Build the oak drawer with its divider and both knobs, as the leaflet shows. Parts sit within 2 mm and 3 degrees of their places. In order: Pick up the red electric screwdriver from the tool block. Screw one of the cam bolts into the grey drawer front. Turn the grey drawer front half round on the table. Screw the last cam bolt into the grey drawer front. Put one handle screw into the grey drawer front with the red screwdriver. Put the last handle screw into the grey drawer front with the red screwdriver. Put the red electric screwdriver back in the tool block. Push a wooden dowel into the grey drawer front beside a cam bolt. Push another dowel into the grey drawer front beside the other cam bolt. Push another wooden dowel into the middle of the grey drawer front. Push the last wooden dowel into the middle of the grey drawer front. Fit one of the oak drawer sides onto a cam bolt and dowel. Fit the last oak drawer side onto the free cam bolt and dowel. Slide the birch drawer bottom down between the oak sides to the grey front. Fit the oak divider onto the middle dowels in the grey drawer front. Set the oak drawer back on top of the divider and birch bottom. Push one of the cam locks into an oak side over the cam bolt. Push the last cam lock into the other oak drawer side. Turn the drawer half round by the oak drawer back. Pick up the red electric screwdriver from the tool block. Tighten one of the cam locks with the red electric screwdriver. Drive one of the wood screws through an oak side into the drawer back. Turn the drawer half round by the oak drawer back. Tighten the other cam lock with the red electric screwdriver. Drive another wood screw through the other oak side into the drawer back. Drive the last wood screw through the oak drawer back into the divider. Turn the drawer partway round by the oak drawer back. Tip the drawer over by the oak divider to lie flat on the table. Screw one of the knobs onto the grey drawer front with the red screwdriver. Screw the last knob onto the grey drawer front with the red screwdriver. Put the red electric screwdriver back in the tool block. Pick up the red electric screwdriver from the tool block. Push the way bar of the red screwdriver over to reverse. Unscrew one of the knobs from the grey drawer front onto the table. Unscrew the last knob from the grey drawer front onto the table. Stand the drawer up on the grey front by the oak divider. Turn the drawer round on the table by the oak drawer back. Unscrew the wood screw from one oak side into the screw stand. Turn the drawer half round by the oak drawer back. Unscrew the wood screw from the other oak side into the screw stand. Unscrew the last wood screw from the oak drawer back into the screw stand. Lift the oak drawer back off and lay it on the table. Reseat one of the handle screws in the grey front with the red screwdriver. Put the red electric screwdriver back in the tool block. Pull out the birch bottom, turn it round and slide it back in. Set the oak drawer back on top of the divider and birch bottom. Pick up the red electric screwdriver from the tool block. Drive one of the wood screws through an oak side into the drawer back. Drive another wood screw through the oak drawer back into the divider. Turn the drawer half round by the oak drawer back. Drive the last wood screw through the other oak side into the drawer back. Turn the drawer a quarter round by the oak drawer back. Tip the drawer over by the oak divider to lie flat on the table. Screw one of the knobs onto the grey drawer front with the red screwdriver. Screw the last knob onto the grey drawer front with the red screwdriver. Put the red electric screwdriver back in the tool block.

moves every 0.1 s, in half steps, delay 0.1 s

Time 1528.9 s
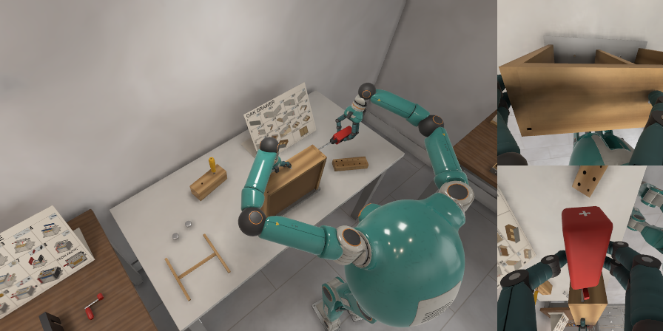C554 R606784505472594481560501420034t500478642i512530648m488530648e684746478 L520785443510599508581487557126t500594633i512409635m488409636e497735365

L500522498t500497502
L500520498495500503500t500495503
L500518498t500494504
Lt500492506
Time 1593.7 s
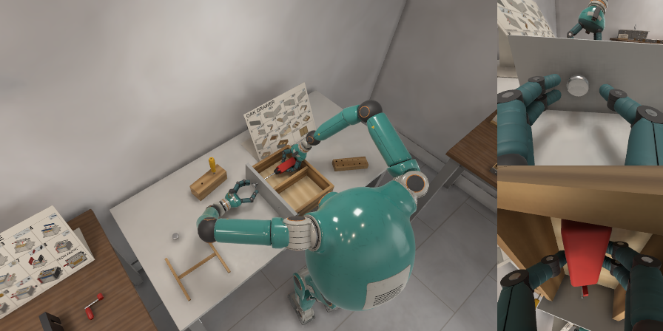C554 R542834499451587500558533426034t500478642i512530648m488530648e616727482 L495834462579504561561500421048t500533645i512468646m488468647e457776377

L414498445496520534500t500501500i500499500m500499500
L407498441494524544500t500502500
L407500441492526550500t500504501m500497501
L405500439494528554500
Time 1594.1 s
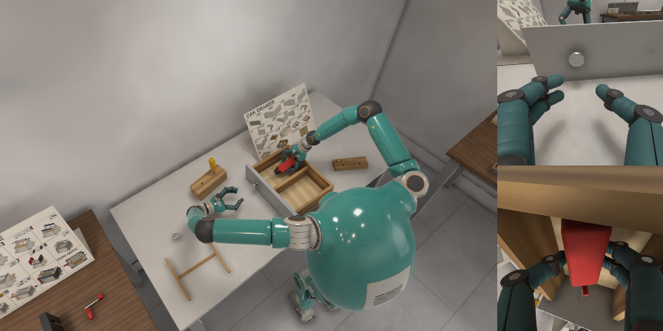C554 R542834499451587500558533426034t500478642i512530648m488530648e616727482 L477835450583525551550511414042t500530645i512471646m488470646e455768374

L407500441494530554500
L407500441492530552500
L411500442492528550500
L409500442492528552500
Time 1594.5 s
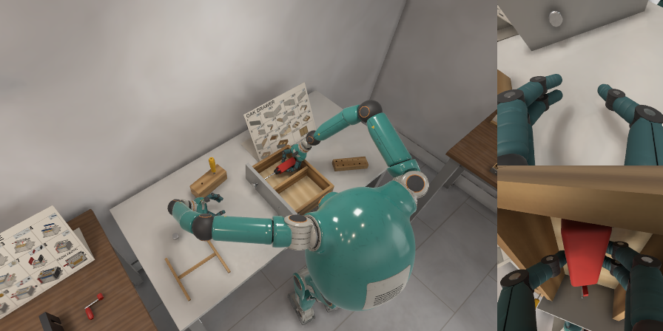C554 R542834499451587500558533426034t500478642i512530648m488530648e616727482 L456836437575558532524521405045t500532645i512469646m488469647e455760373

L411500442492528553500e502458492
L409500440494528554500
L409502440494528554500
L410504438492528553500
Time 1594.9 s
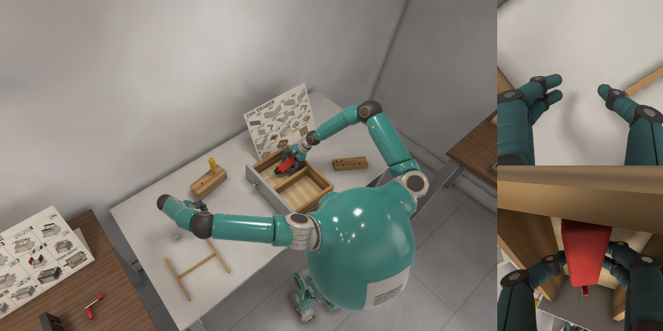C554 R542834499451587500558533426034t500478642i512530648m488530648e616727482 L439836426555582517499521402045t500532645i512469646m488469647e455752371

L411502440492528552500
L415502443492528550500
L426504450493524546500
L447502463496518534500
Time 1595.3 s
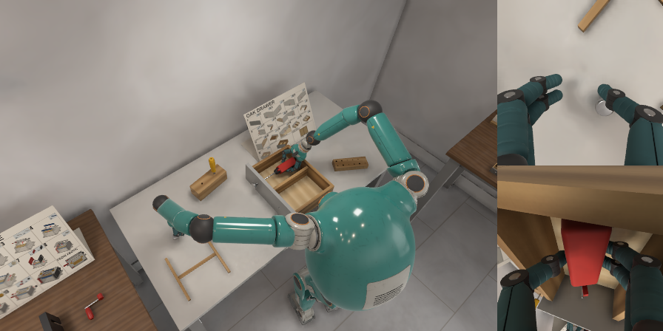C554 R542834499451587500558533426034t500478642i512530648m488530648e616727482 L416838411518598503470508405045t500532645i512469646m488469647e455746364

L466500478497510520500
L484500490498504510500
L495502497499502504500
hold
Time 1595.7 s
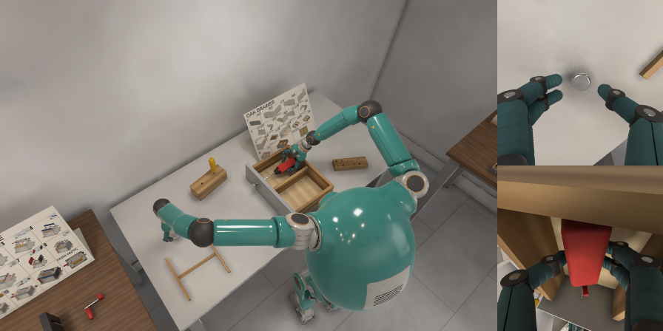C554 R542834499451587500558533426034t500478642i512530648m488530648e616727482 L407838405500600500461500408045t500532645i512469646m488469647e456745360

hold
L500506498t500497500i500503500m500503500
L499514498t500492499i500506500m500506499
L498524500t500498500i500502500m500502500
